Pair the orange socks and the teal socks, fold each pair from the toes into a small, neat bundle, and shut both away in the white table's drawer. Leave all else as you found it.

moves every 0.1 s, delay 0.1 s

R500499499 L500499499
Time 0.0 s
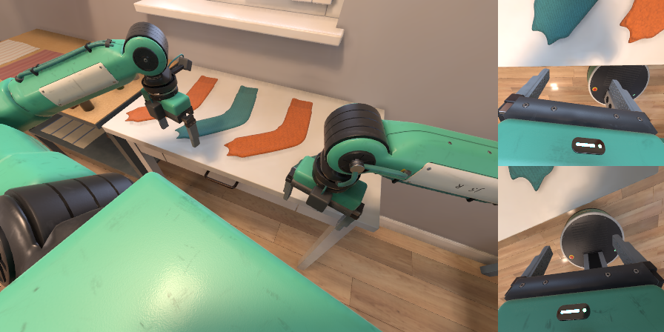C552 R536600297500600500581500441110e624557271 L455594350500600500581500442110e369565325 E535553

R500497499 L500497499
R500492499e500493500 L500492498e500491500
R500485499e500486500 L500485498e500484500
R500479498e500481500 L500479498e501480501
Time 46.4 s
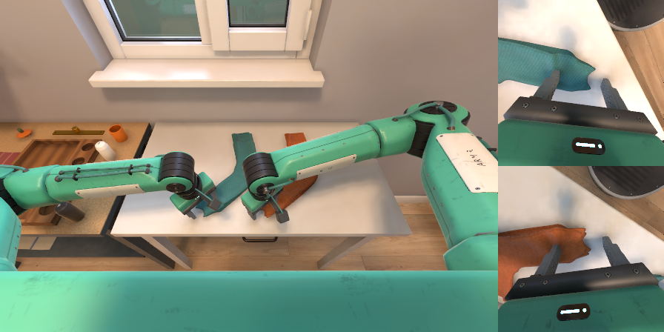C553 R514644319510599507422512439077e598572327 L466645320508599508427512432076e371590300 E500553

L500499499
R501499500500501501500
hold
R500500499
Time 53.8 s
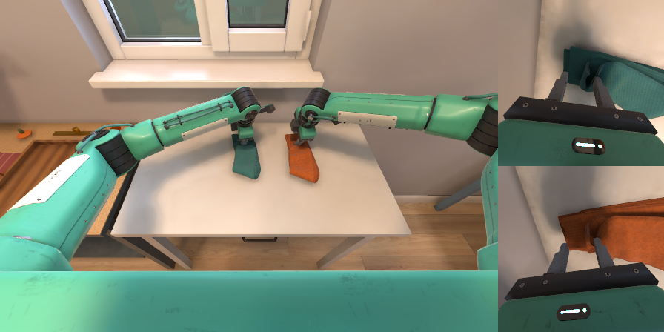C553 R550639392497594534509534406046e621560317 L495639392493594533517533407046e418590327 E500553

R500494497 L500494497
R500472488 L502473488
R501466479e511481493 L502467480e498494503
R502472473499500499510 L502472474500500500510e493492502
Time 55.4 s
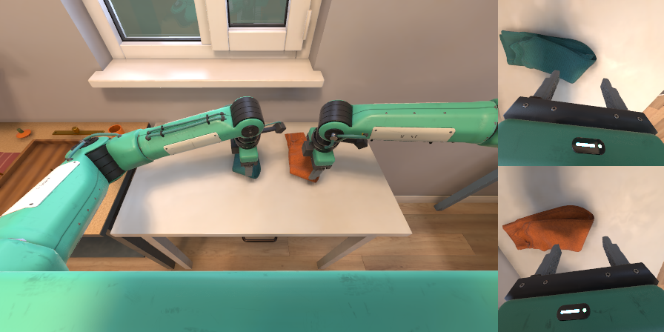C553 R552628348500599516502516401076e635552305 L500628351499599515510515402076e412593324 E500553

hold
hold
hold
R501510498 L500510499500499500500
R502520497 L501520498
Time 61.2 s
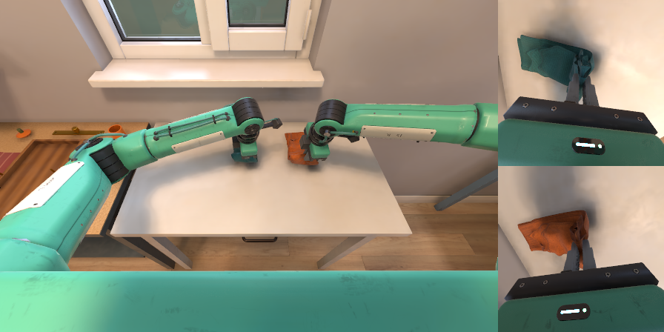C553 R553632363499597525504525403007e633556307 L499634366496597524513524404008e413593325 E500553

R498491527507500500500e493495507 L496491524508500501500
R497497528507499500500 L496497524507500501500
R497504528506499500500 L496503524506499501500
R498510525505500501500 L496509522505499501500
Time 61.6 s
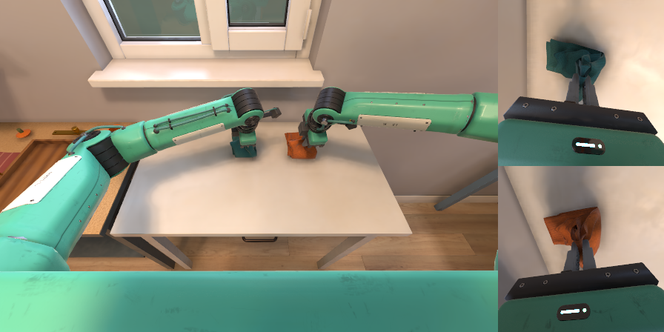C553 R552628376498594534506534406007e630554310 L497630377495594534514534407008e414589327 E500553

R498516522504500501500 L496514519504500500500
R499521518 L497518515503500500500
R499523513502499500500 L497518512
R499515507 L499512506
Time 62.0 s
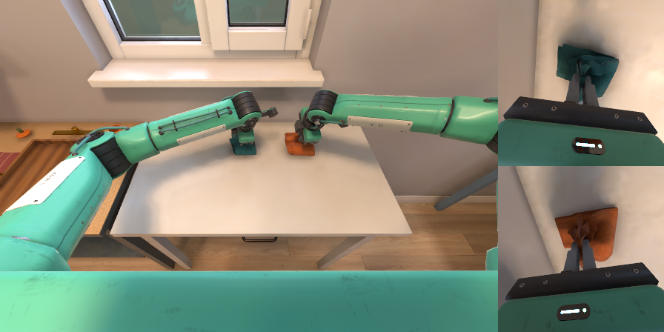C553 R552635386498592539506539408007e626559313 L496637386494592539514539409008e415591326 E500553

hold
hold
L499499499
hold
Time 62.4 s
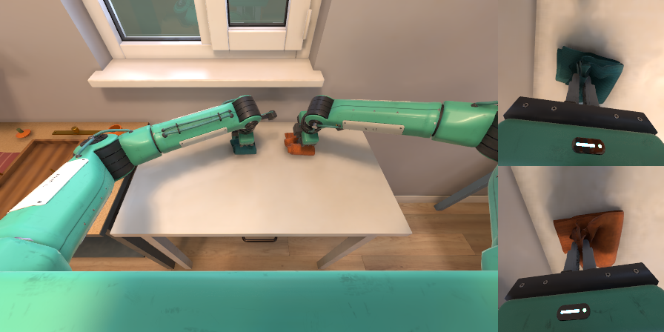C553 R552639388497592540506540409007e625561314 L496640388494592539514540409008e416592326 E500553

R499499501500501500513 L499499501501500500512
R499497504 L499497504e501495501
R499496506500500500525 L498496506500500500528
R498496507 L498496507
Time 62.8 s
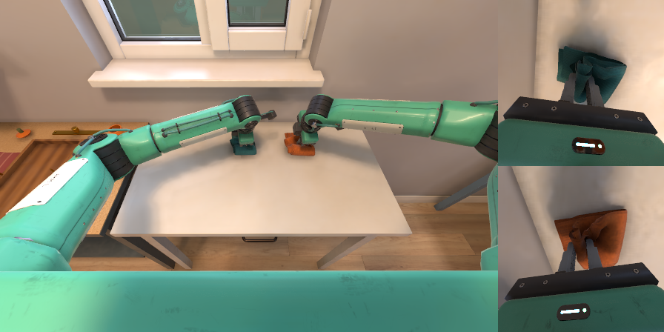C553 R552639389498592540506540409020e624561314 L496640389494591540514541410020e416591326 E500553

R498495507500500500506 L498495507500500500507
R499491508 L498490508
R499489509 L498488509
R498492513 L497491513
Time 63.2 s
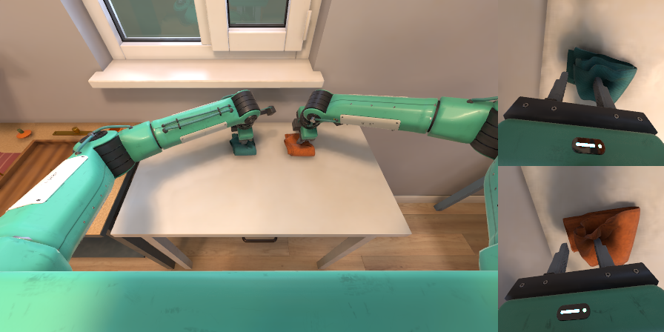C553 R552637392497592540506540408046e623560315 L495638392493592540514540409047e417590327 E500553

R498497516 L496497516
R498503515 L497504515
R498508512 L498508511
R499512508 L498512507
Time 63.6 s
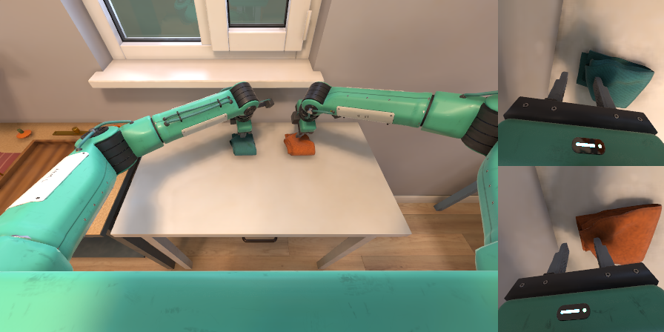C553 R551636399497592540506540408046e619560317 L494636399493592539514540409047e419588328 E500553

hold
R500487494 L500488494
R501469487e508484496 L501469487
R501461485e510479494 L502462484e498492503
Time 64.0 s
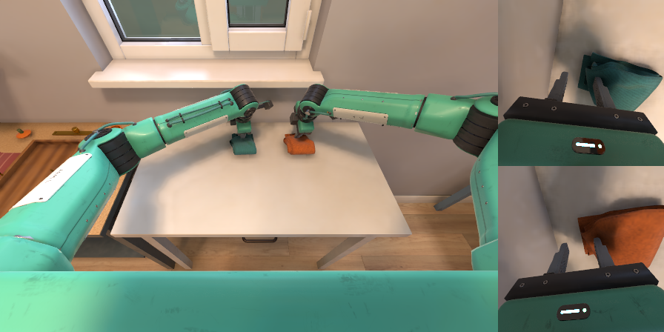C553 R551637400497592540506540408046e619561318 L494638400494592540514540409047e419588328 E500553

R501466486 L501466487e496487504
R500482492 L500482493
hold
hold
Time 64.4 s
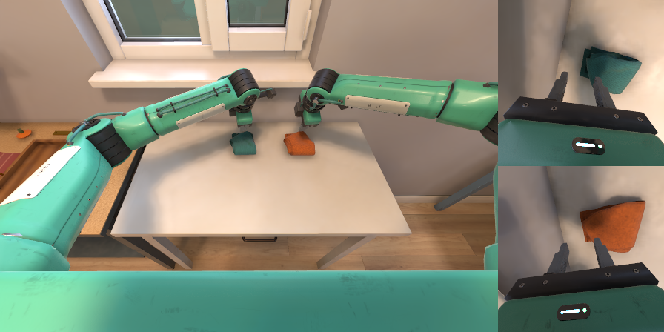C553 R552624395497592540506540409046e623554316 L494624395494591540514541410047e417583330 E500553

hold
hold
hold
L499499498
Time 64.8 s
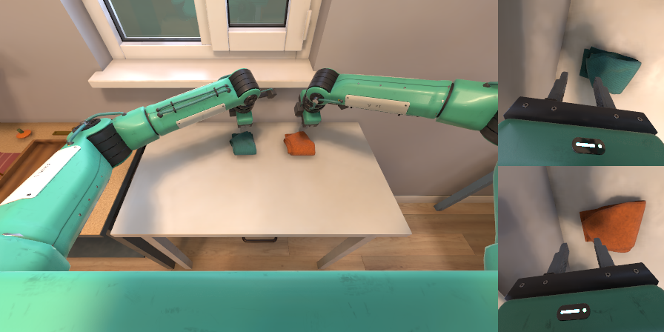C553 R552624395497592540506540408046e623554315 L495625395494592540514540410047e417583329 E500553

R499499498
hold
hold
R500498499
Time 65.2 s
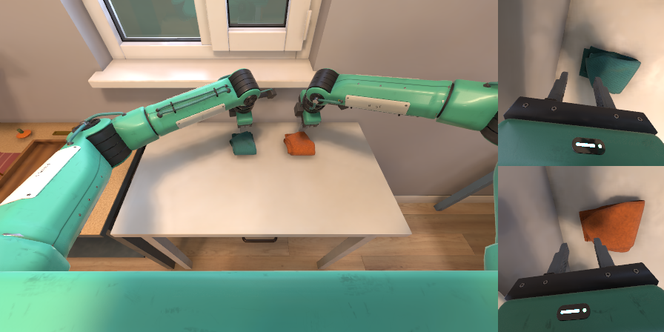C553 R551624395497592540506540409046e623554315 L495625395494592540514540410047e417583329 E500553

B494500500
B481500500
B466500499
B454500499
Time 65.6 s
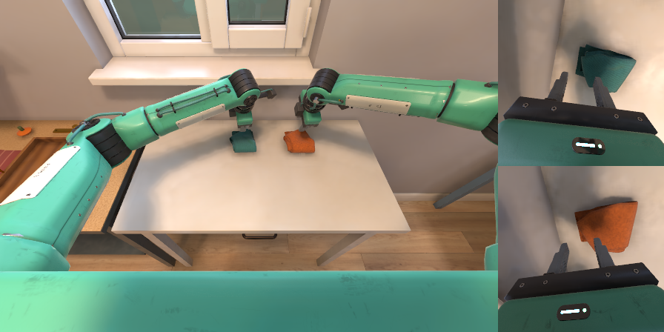C553 R552625394497592539506539408046e623553315 L494626394494592539514540409047e417583329 E500553

B448500499
B448500499
L500501501 B454500499
B464500499
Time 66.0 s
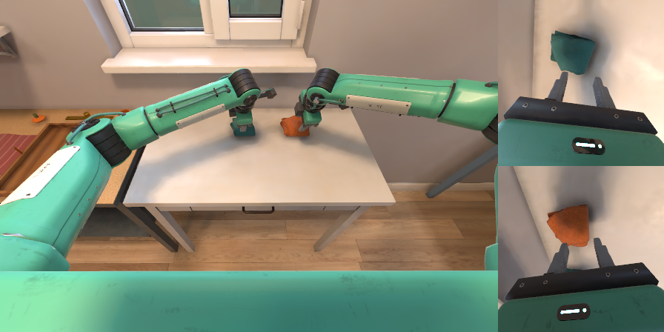C552 R552623395497592540506540409046e623553319 L495624395494591540514541410047e417583333 E500553

B479500499
hold
hold
hold
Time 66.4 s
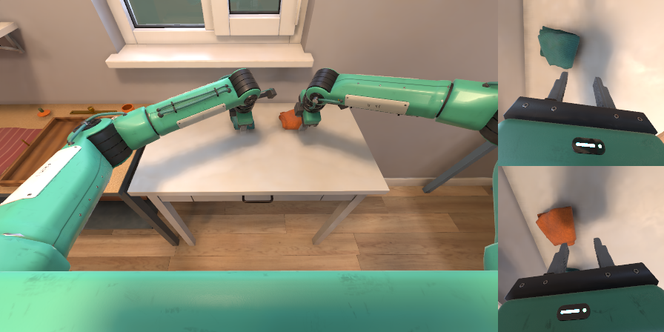C553 R552624396497592540506540409046e622554316 L495625396494592540514540410047e417583330 E500553

hold
hold
hold
hold
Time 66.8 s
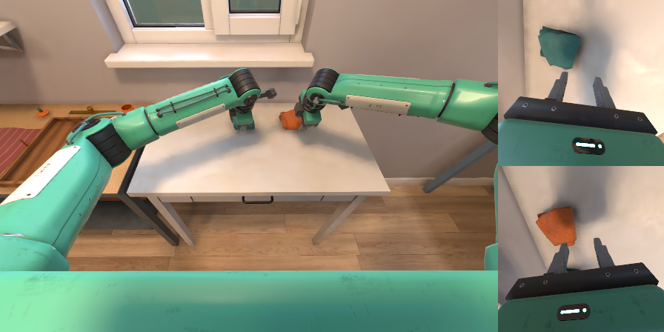C553 R552624395497592540506540409046e623553315 L495624395494592540514540410047e417583330 E500553

hold
hold
hold
L496500475
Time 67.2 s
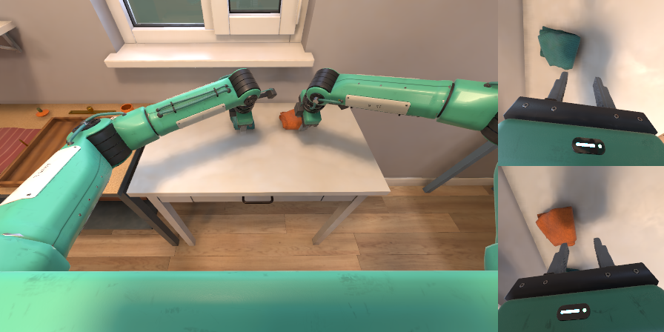C553 R552624395497592540506540408046e623554315 L495625395494592540514540410047e417583329 E500553

L494501451
L492502442
L492502441
L494503443
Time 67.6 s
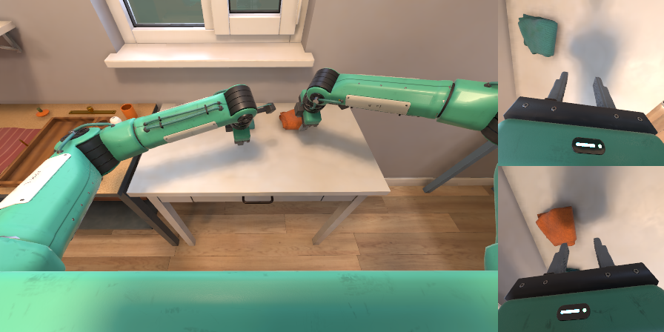C553 R552624395497592540506540409046e623553315 L492625375494591540514541410047e409587326 E500553

L496503444e488509492
L499503443499503500500
L503503443500506500500
L508503444500511500500
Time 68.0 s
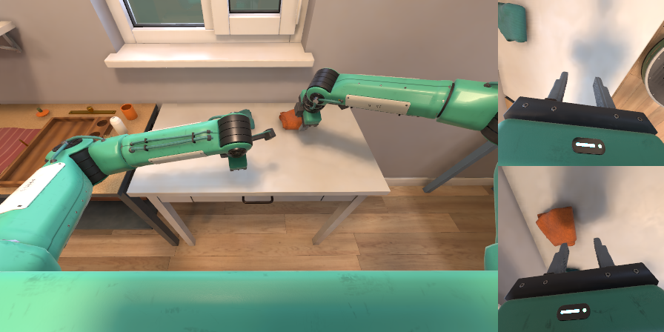C553 R552624395497592540506540409046e623554315 L491627351495591541511541409047e403591322 E500553

L513505445500516500497
L514509452501517500500
L514514459503516500500
L513521470513511498500
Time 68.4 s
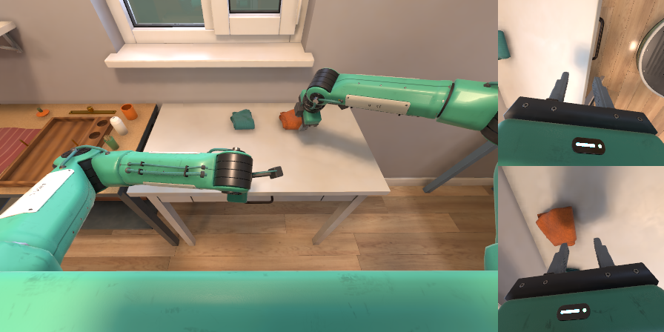C553 R552624395497592540506540409046e623554315 L497630329505590543491543410044e404596320 E500553

L511528480524506495500
L509533488529504493500e503521489
L508537494530503493500
L507539498530503493500
